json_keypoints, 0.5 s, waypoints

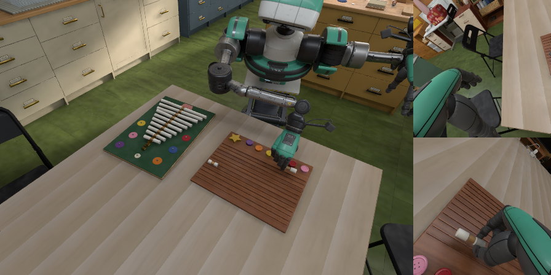R 592 84 63, -2 2 -100, 96 -29 -2, 4, tips 15 31 124, 16 57 126, 6 44 64, -9 41 58, -21 40 52. L 454 367 318, 0 0 -100, -98 -18 0, 96, tips 15 12 123, 21 -106 124, 4 -106 125, -13 -107 122, -28 -104 102. Base. Camera 1214 -52 760, -69 -17 -70, -26 97 2
{"right": {"points": [594.2, 82.4, 182.8, 580.6, 87.7, 63.1, 603.5, 80.7, 62.6], "thumb": [14.8, 31.3, 124.5], "index": [16.4, 56.7, 126.3], "middle": [6.4, 43.7, 64.5], "ring": [-9.4, 40.8, 57.5], "little": [-21.3, 40.2, 52.1]}, "left": {"points": [453.7, 367.3, 437.7, 397.0, 356.2, 317.7, 511.0, 377.6, 317.8], "thumb": [15.1, 12.0, 123.1], "index": [21.1, -105.7, 124.2], "middle": [4.0, -106.2, 125.3], "ring": [-12.5, -106.9, 121.5], "little": [-28.1, -104.4, 102.2]}, "base": [0.0, 0.0, 0.000]}

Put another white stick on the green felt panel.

{"right": {"points": [591.4, -38.9, 200.3, 582.1, -35.0, 80.3, 601.2, -41.1, 80.3], "thumb": [15.7, 42.9, 121.3], "index": [18.2, 43.7, 121.4], "middle": [6.4, 44.7, 63.0], "ring": [-10.4, 42.9, 56.0], "little": [-21.1, 40.6, 51.7]}, "left": {"points": [453.5, 366.5, 437.9, 396.4, 356.1, 318.0, 510.5, 376.7, 317.9]}, "base": [-0.1, -0.3, 0.000]}
